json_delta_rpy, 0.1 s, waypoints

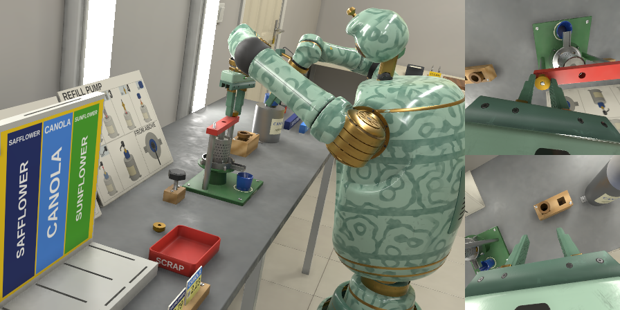R 515 -288 213, 42 -2 -91, -5 -100 0, 56. L 544 -55 207, 0 0 -100, 20 98 0, 29. Base. Camera -173 1468 639, 40 -86 -32, -88 -46 15

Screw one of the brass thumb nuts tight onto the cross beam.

{"right": {"position": {"x": -0.9, "y": -0.2, "z": 0.2}, "rotation": {"roll": -0.2, "pitch": -0.2, "yaw": 0.7}}, "left": {"position": {"x": -0.2, "y": 0.0, "z": 0.0}, "rotation": {"roll": -0.3, "pitch": 0.0, "yaw": -2.8}, "grip": 0.16}, "base": {"forward": 0.0, "left": -0.6, "turn_left": 0.0}}
